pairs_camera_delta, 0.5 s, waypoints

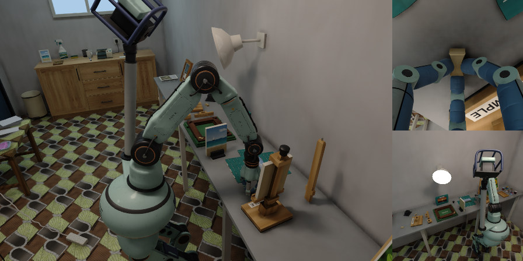R 244 277 1179, 3 87 49, 62 36 -69, 9, tips 0 -13 146, 11 6 146, -11 6 146. Base. Camera 1655, -4 -87 -49

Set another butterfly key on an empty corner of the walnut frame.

position x=+3 y=-40 z=-3 rotation rx=+0.2 ry=+2.5 rz=-3.4 grip=-9 thumb thumb_x=+0 thumb_y=+8 thumb_z=-4 index index_x=-11 index_y=-7 index_z=-7 middle middle_x=+11 middle_y=-6 middle_z=-6 | base forward=+0 left=+0 turn_left=+0.0
